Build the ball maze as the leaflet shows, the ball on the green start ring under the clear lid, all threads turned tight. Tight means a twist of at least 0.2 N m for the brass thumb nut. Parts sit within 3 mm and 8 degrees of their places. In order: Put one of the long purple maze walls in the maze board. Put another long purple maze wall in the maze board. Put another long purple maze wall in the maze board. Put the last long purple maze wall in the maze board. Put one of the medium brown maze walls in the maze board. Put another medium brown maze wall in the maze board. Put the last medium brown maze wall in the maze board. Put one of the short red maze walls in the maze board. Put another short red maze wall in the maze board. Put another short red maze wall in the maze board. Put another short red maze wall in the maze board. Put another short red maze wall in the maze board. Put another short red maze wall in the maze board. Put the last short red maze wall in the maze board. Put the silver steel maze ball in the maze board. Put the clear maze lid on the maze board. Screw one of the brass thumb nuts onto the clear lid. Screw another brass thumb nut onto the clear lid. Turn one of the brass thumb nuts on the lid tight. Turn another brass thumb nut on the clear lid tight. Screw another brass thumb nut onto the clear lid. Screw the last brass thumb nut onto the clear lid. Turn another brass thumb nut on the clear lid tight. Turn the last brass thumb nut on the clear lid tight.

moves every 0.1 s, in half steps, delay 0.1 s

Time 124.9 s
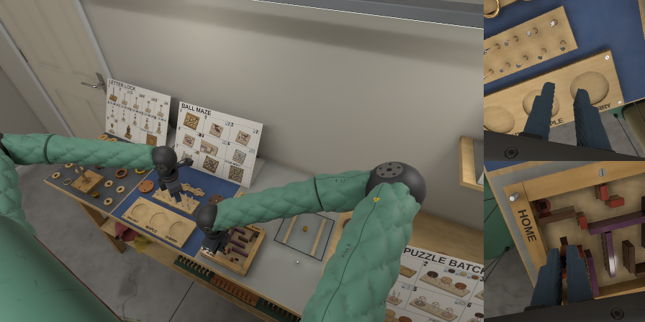C547 R474735362508600503546493588007e579622338 L430716405500600500547500412022e307636393

hold
R500496498
hold
R500498498
R502508496
R502518496
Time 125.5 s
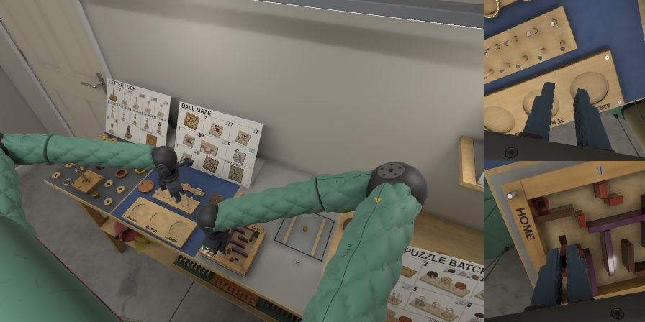C547 R474736362508600503546493588007e579622337 L430716405500600500547500412022e307636393

R504522496
R504518498
R502514498
R500510498
R498506498
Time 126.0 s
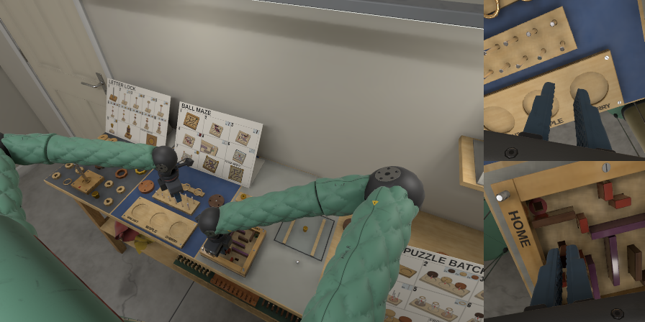C547 R475741362508600503546494588007e579626338 L430716405500600500547500412022e307636393

R496502498
R496500496
R496500496
R498500496500500502500
R500500496500500504500
